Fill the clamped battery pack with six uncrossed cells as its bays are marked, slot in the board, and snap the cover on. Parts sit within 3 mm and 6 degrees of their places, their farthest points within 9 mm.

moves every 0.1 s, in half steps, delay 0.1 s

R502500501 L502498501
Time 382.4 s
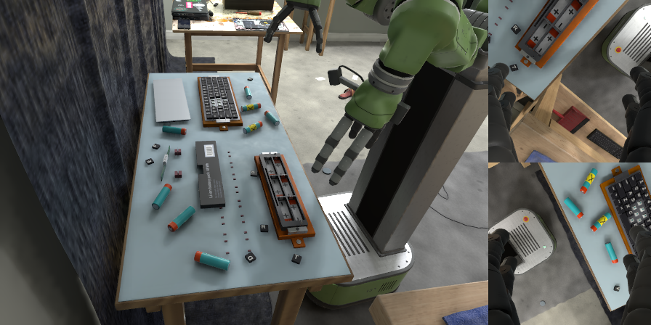C540 R541581478487593467404496527126t518426647i518574647m482574647r482426647e612562517 L553593366487599509564502577126t518574647i518426647m482426647r482574647e617551410

hold
hold
R502498501
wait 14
R496500500 L496500500t500499500i500501500m500501500r500499500
R469506499t500506500i500494500m500494500r500506500 L470502497500502500500t500494500i500506500m500506500r500494500
R435512498t500512500i500489500m500489500r500511500 L442504493498506499500t500489500i500512500m500512500r500488500
R408518497503498499500t500511500i500489500m500489500r500511500 L430502491494516494500t500489500i500511500m500511500r500489500
R395522495509496500500t500509499i500490499m500490499r500510499 L432502490491528491500t500491500i500511500m500511500r500489500
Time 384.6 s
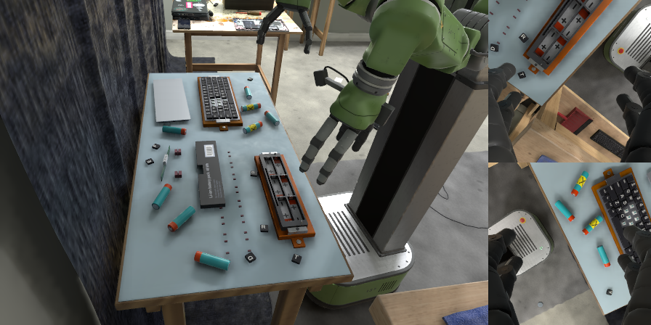C540 R534582477487593467404496527118t518433647i518567647m482567647r482433647e606562515 L547593366487599509566502575118t518567647i518433647m482433647r482567647e613550407

R397520500520492502500t500506500i500489500m500489500r500511500 L441502490489534491500t500494500i500511500m500511500r500489500
R408516506530488500500t500505500i500489500m500489500r500511500e408474472 L449500493489534491500t500495500i500511500m500511500r500489500e472502489
R425514511534488501500t500505500i500488500m500488500r500512500e422468471 L454498493488534493500t500495500i500511500m500511500r500489500e449502485
R441514515536486501500t500507500i500489497m500489497r500511497e439476473 L454496493488534493500t500493499i500511496m500511496r500489496
R459516521537486504500t500508500i500489492m500489492r500511492e460486478 L453498494488534493500t500492500i500511492m500511492r500489492
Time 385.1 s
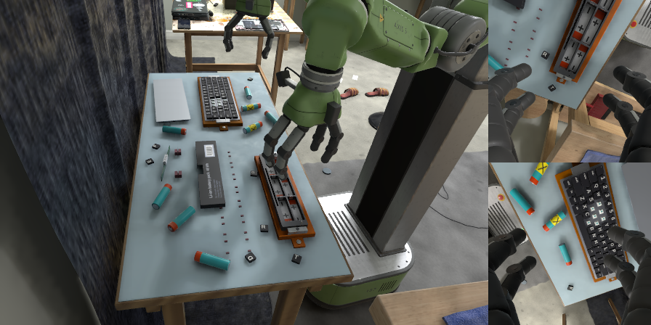C540 R507589479491599488402493517086t518446647i518548647m482548647r482452647e582558508 L530594362498600501586501550086t518554647i518452647m482452647r482548647e598549401

R474516527538486505500t500508500i500487486m500487486r500513486e478496481 L451498493487534495500t500491500i500512486m500512486r500488486e471498495
R491520534538486505500t500509496i500488487m500488487r500512487e492500489 L451500493486534497500t500491497i500512488m500512488r500488488e456498496
R506520538537488507500t500509493i500489492m500489492r500511492 L450498495484534496500t500491492i500511492m500511492r500489492
R522522542537488507500t500509489i500490497m500490497r500510497 L452498496485534498500t500491489i500510497m500510497r500490497
R532522545536488509500t500512487i500494499m500494499r500506499 L452498496485534498500t500489488i500506499m500506499r500494499
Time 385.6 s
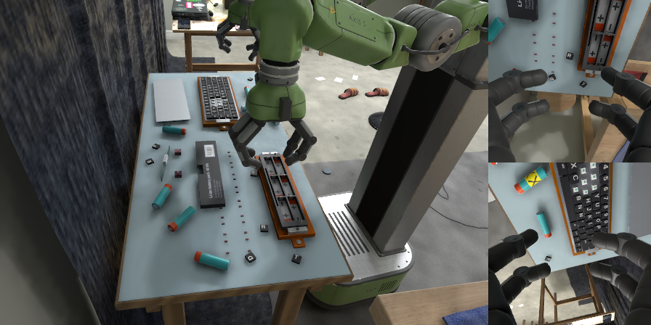C540 R502593487488598517401487503054t518459643i518530631m482530631r482471631e577557504 L517594360502599489597500524054t518541643i518470632m482470632r482530632e585548399

R538526546532490508500t500510492i500495500m500495500r500505500 L452498496485534498500t500490492i500505500m500505500r500495500
R540528543527492506500t500508496i500497500m500497500 L452498496484534500500t500492496
R533528535517494502500t500506499r500502500 L452500496485534503500t500494499i500502500m500502500r500498500
R525522525506498501500t500505500 L451500498485534503500t500495500
R515512515t500504500 L451500498485534503500t500496500
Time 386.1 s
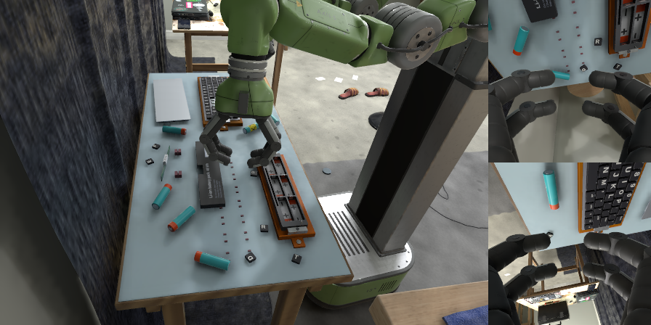C540 R511601499480589540402483489031t518475631i518522631m482522631r482478631e589565507 L502594358497597475599500489031t518525631i518478631m482478631r482522631e577548400

L451500498485534503500
R502500501 L453502499485534506500
L454504497487534507500
L455506498486534508500
L455508498486534508500
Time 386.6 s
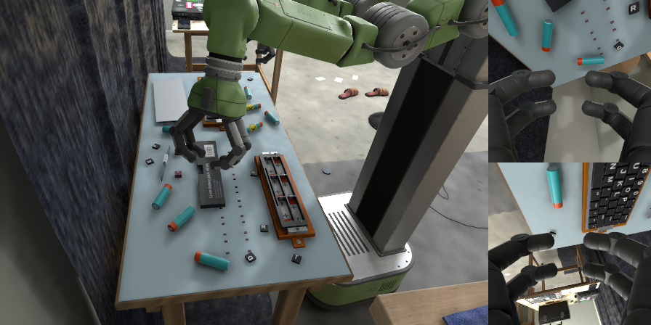C540 R512602500480589540402483490027t518478631i518522631m482522631r482478631e591566509 L488595357484593465591500458028t518522631i518478631m482478631r482522631e572549401

L454514500489530508500
L455518498492526507500
L464524499494516506500
L476524498
L489516499
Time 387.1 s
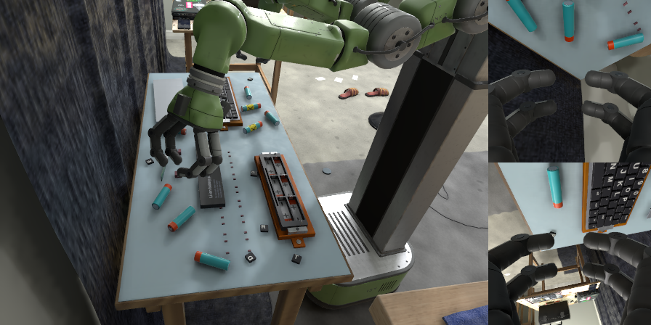C540 R512602500480589540402483490027t518478631i518521631m482521631r482478631e591566509 L477600356472588463580500440028t518522631i518478631m482478631r482522631e569549401

hold
hold
hold
hold
L502498501
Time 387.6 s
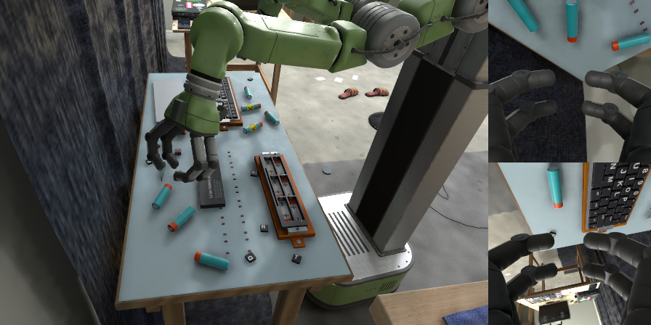C540 R512602500480589540402483490027t518478631i518521631m482521631r482478631e591566509 L476602356472588463580500440028t518522631i518478631m482478631r482522631e568549401

R503500502 L503496502
hold
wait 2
R502502501 L502504501
R502514501e498516499 L502516501e497514498
R502532501e497534498 L502530501e498532499
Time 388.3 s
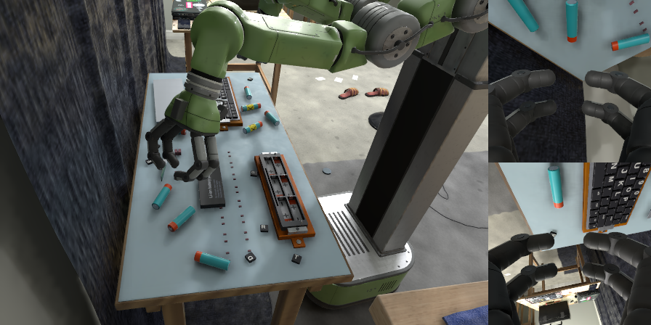C540 R513602500480589540402483490027t518478631i518521631m482521631r482478631e592566509 L476602356471588463580500440028t518522631i518478631m482478631r482522631e568549401

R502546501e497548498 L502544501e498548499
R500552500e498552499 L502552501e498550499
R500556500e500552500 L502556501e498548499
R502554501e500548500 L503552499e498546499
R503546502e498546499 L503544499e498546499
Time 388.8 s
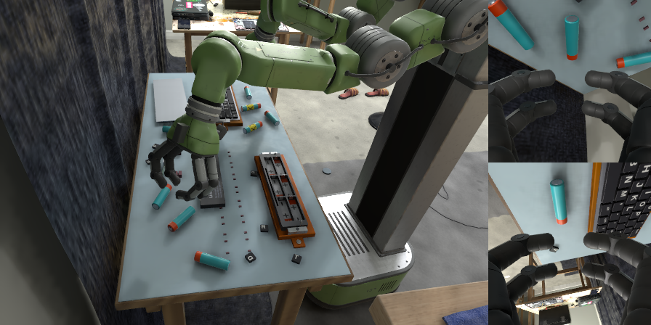C540 R512615500480589540402483490027t518478631i518521631m482521631r482478631e592578509 L476614356472588463580500440028t518522631i518478631m482478631r482522631e568561401

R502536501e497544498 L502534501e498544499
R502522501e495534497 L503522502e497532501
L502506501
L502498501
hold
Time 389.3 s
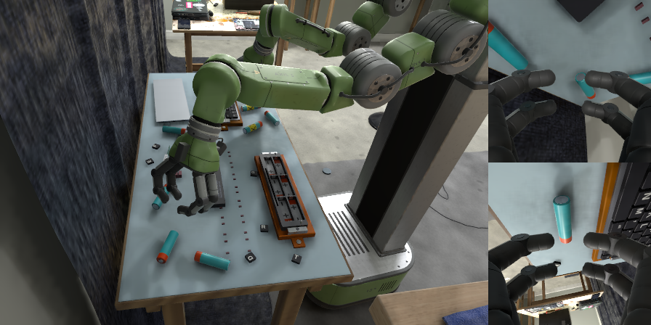C540 R512623500480589540402483490027t518478631i518521631m482521631r482478631e592587509 L476622356472588463580500440028t518522631i518478631m482478631r482522631e568570401

hold
hold
L498476520500502500500
L493458542500506500500
L488462567500516500500
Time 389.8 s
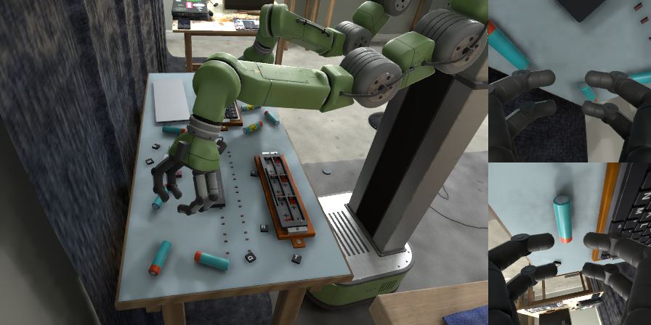C540 R513623500480589540402483490027t518478631i518521631m482521631r482478631e592587509 L476621358471588463580500439028t518522631i518478631m482478631r482522631e568570402

L487482582498528499500
L484494587500536500500
L483498584500536500500
L483498584500536500500
L485500585500538500500
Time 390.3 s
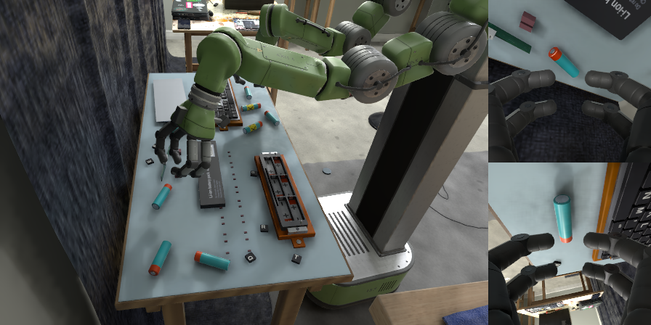C540 R513623500480589540402483490027t518478631i518521631m482521631r482478631e592587509 L471616378463588470562500422028t518522631i518478631m482478631r482522631e570572409

L485498585502538501500
L486498584500538500500
L486498584500538500500
L486498584503538499500
L486500584503538499500
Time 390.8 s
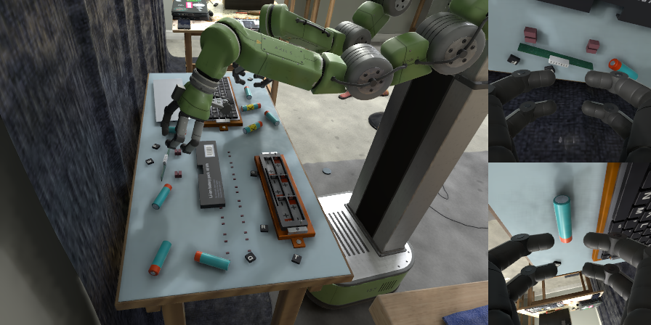C540 R513623500480589540402483490027t518478631i518521631m482521631r482478631e592587509 L466616401455588484532499405028t518522631i518478631m482478631r482522631e571573415

L486500584500538500500
L488504585500538500500
L487508582500536500500
R503498499 L490518577502532501500
L490524568502524501500
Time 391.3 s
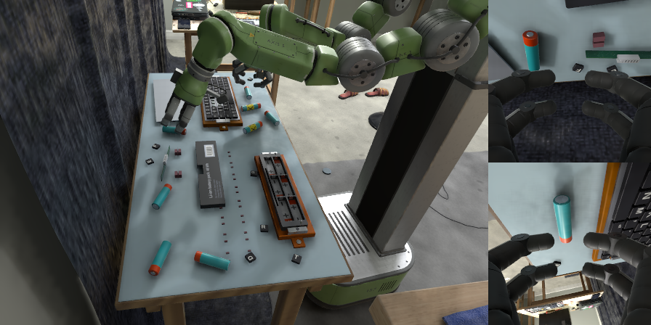C540 R513623500480589540402483490027t518478631i518521631m482521631r482478631e592587509 L462617424454589500497499400028t518522631i518478631m482478631r482522631e568571421

L494530547502514501500
L496524528
L500516512
L503504504500500500500
hold
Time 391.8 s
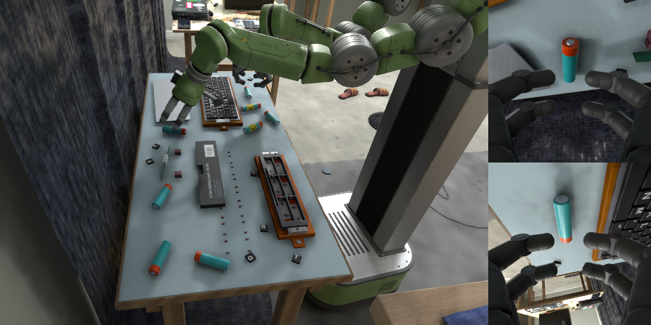C540 R513623500480589540402483490027t518478631i518521631m482521631r482478631e592587509 L460624436454588507486500401028t518522631i518478631m482478631r482522631e566570424

hold
L492506498
L482516499t500498500i500503500m500503500r500497500
L484524500t500496500i500505500m500505500r500495500
L489528499501500503500t500496500i500505500m500505500r500495500
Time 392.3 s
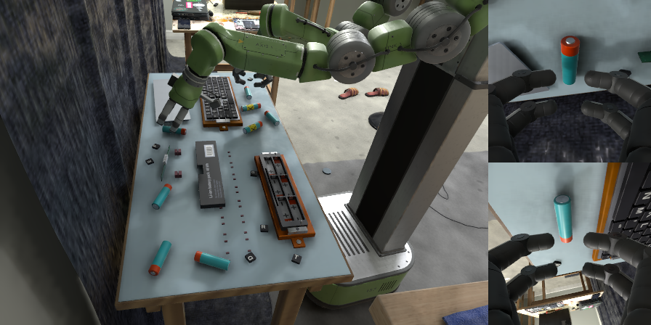C540 R513623500480589540402483490027t518478631i518521631m482521631r482478631e592587509 L457626436454589507485500401026t518521631i518480631m482480631r482520631e564569425

L496524500t500496500i500505500m500505500r500495500
L500516500i500505500m500505500r500495500
Lt500497500i500505500m500505500r500495500
L503500499500500500500t500496500i500505500m500505500r500495500
Lt500501500i500500499m500505500r500495500
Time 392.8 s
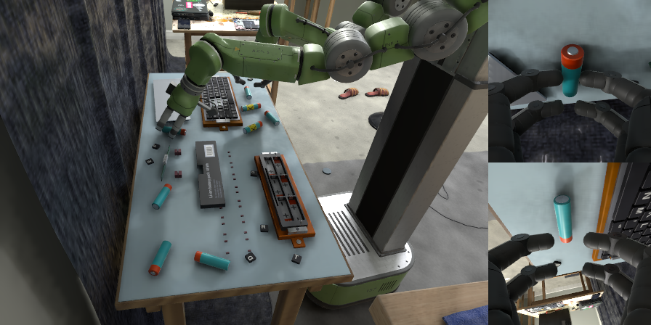C540 R513623500480589540402483490027t518478631i518521631m482521631r482478631e592587509 L456631436453588507485500401015t518516631i518486631m482487631r482513631e562568425

Lt500502499m500505500r500495500
Lm500505500r500495500
Lt500498499i500501499m500501499r500499499
Lt500494497i500506497m500505496r500495496
Lt500491496i500511495m500509494r500491494
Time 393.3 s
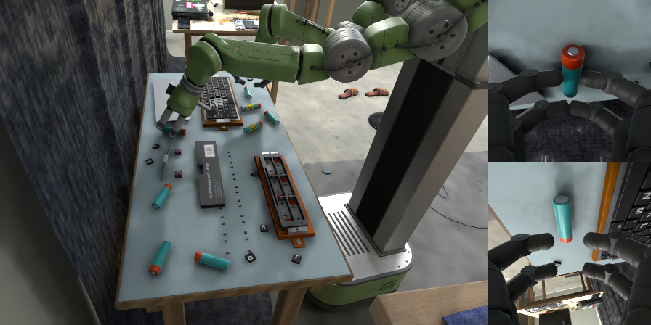C540 R513623500480589540402483490027t518478631i518521631m482521631r482478631e592587509 L456631436453588507485500401015t518516631i518486630m482493630r482507630e562568425

hold
Li500512495
Lt500493497
Lt500495498i500508496m500505498r500495498
L503496499
L504482497
L507462495500498500500
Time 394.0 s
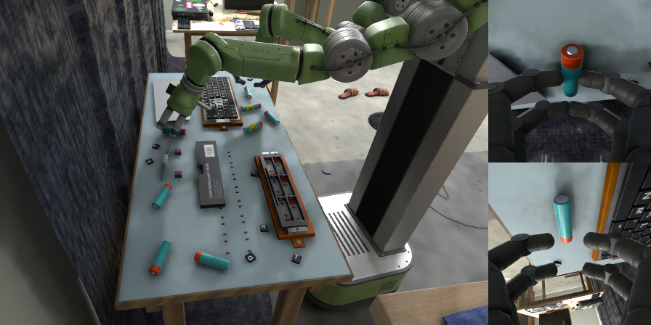C540 R513623500480589540402483490027t518478631i518521631m482521631r482478631e592587509 L456631436453588507485500401012t518515631i518487631m482494630r482506630e562568425

L519440483500490500500
L533432470500482500500
L541444459501472498500t500494497i500509495m500506496r500494496
L547466453500464496500t500493496i500511494m500508495r500492495
L549484449500462496500t500492496i500512493m500509495r500491495e531524494
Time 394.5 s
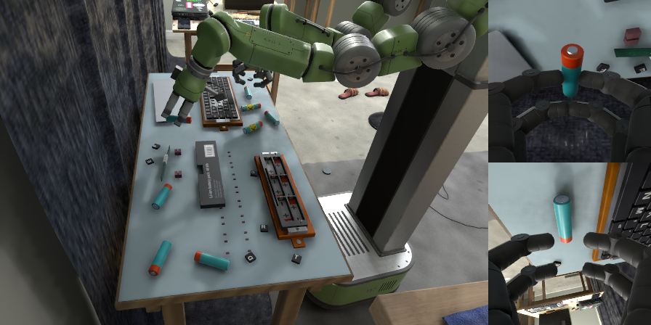C540 R513623500480589540402483490027t518478631i518521631m482521631r482478631e592587509 L462618430453588501498500400012t518515631i518487631m482494630r482506630e568571423

L550492447499462497500t500491495i500514492m500510494r500490494e531524494
L551496448499460497500t500490495i500515491m500512493r500488493e530522491
L551498448499460497500t500490494m500512492r500488492
L554500448500462496500i500516490
L554500448502462497500
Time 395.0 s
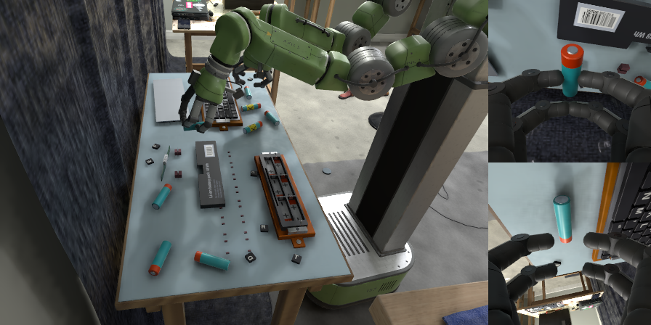C540 R513623500480589540402483490027t518478631i518521631m482521631r482478631e592587509 L475615416458589486533500405012t518515631i518487631m482494630r482506630e577577421

L553500449502460497500
L553500449501460498500
L551498448501462498500
L553500449502462497500
L555500450502462497500
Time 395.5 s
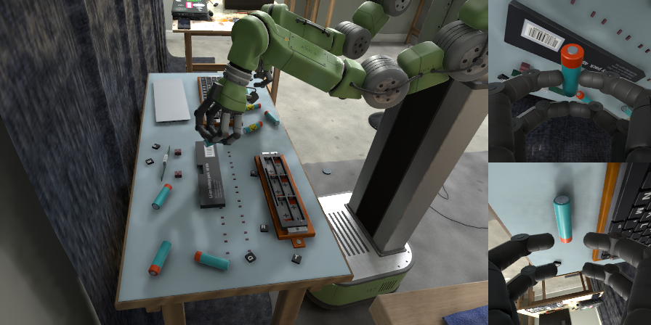C540 R513623500480589540402483490027t518478631i518521631m482521631r482478631e592587509 L489616402467590474563501423012t518515631i518487631m482494630r482506629e584580419

L555500450501462498500
L555498450501462498500
L555498450502462497500t500492496i500514492m500510494r500490494
L554500452502462497500t500491495i500515491m500512493r500489493
L554500452501462498500t500490494i500516490m500512492r500488492
